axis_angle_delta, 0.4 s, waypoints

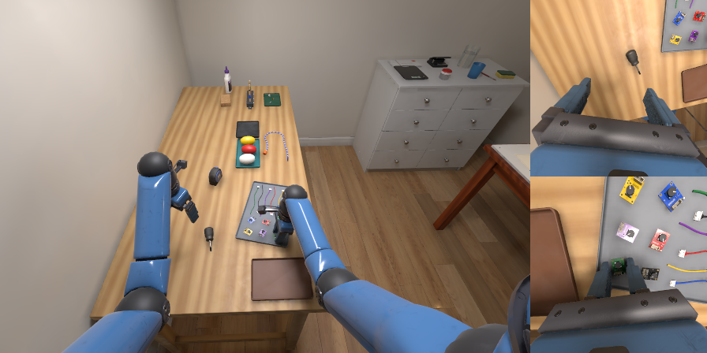R 601 -154 20, 1 21 -98, 100 -4 0, 30. L 631 159 205, 13 -4 -99, -60 -80 -5, 94. Camera 110 -15 856, 69 -13 -72, -18 -98 0

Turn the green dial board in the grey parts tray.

right position: 0.0 0.0 -0.2; rotation: 0.97 -0.15 0.17 0.3; gripper: 0.0
left position: 0.0 0.0 0.0
